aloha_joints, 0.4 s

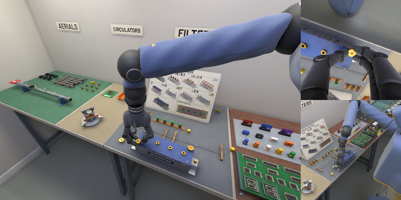R joints 110 1 -96 117 -75 15 106, 493 203 86, 0 0 -100, -19 98 0, 11, tips 0 -18 176, 15 16 177, -15 16 177. Torso joints 595. Camera 140 27 577, 78 27 -57, 32 -95 0
[1.922, 0.009, -1.681, 2.047, -1.313, 0.256, 1.857, 0.07, 0.000, -0.018, 0.176, 0.015, 0.016, 0.177, -0.015, 0.016, 0.177, 0.595]

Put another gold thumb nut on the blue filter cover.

[1.926, 0.009, -1.683, 2.052, -1.309, 0.257, 2.603, 0.00, 0.000, -0.007, 0.172, 0.015, 0.007, 0.173, -0.015, 0.009, 0.174, 0.595]
